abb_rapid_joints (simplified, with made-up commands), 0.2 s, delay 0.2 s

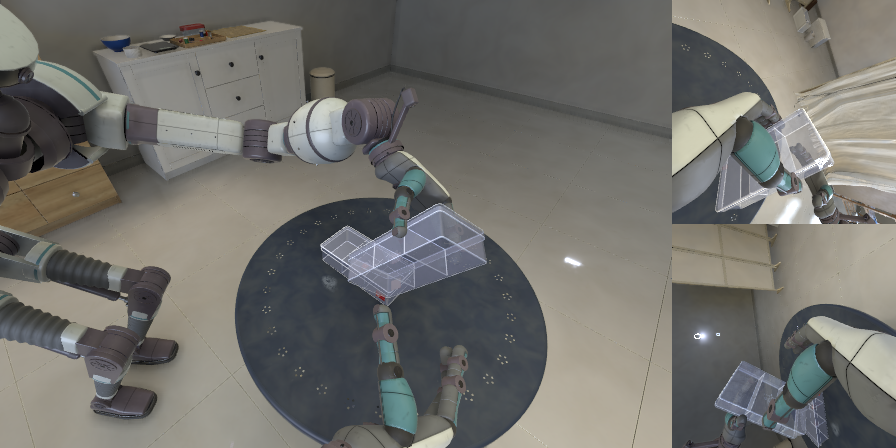R joints 82 51 -24 88 -71 48 -98, 918 -304 887, 21 96 19, 78 -4 -63, 119, tips 22 -14 152, 30 128 154, 5 130 155. L joints 112 18 -51 80 74 -61 101, 943 -162 933, -9 -97 -24, -80 -7 60, 96, tips 21 0 153, 29 -117 155, 6 -116 155. Torso joints 182. Camera 813 -525 1285, -3 75 -66, 100 3 -1
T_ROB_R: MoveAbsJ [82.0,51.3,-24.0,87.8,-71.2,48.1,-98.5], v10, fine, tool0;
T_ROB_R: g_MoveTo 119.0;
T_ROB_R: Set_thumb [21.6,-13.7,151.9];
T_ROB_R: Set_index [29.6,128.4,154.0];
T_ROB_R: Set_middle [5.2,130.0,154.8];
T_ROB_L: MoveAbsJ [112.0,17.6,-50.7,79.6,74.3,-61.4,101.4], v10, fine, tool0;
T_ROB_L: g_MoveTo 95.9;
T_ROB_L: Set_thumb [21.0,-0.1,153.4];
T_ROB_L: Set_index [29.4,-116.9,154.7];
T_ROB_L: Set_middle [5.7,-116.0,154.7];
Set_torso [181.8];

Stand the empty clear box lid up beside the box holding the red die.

T_ROB_R: MoveAbsJ [81.3,52.3,-22.1,86.1,-68.8,50.1,-101.1], v40, fine, tool0;
T_ROB_R: Set_thumb [21.9,-13.4,152.5];
T_ROB_R: Set_index [29.5,130.1,154.1];
T_ROB_R: Set_middle [5.3,130.3,154.7];
T_ROB_L: MoveAbsJ [117.9,19.3,-58.0,85.2,69.4,-72.2,103.5], v150, fine, tool0;
T_ROB_L: g_MoveTo 81.3;
T_ROB_L: Set_thumb [22.6,-24.1,154.0];
T_ROB_L: Set_index [29.0,-100.7,155.9];
T_ROB_L: Set_middle [5.8,-109.0,154.7];
Set_torso [180.6];
